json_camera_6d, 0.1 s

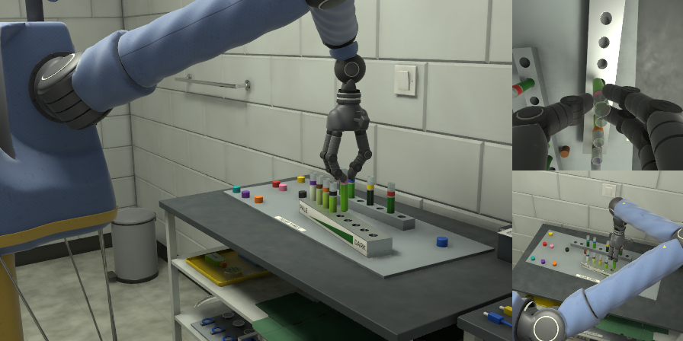R 229 6 1555, -1 98 22, -94 7 -34, 7, tips 0 -15 176, 15 14 178, -15 15 178. Camera 523, -3 -97 -22
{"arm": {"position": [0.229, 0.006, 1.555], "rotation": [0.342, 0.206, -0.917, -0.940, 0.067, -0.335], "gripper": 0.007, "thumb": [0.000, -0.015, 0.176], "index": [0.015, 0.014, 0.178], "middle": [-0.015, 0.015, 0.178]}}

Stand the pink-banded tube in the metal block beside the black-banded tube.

{"arm": {"position": [0.224, 0.009, 1.549], "rotation": [0.340, 0.202, -0.918, -0.940, 0.063, -0.334], "gripper": 0.000, "thumb": [0.000, -0.008, 0.173], "index": [0.015, 0.009, 0.176], "middle": [-0.015, 0.009, 0.176]}}
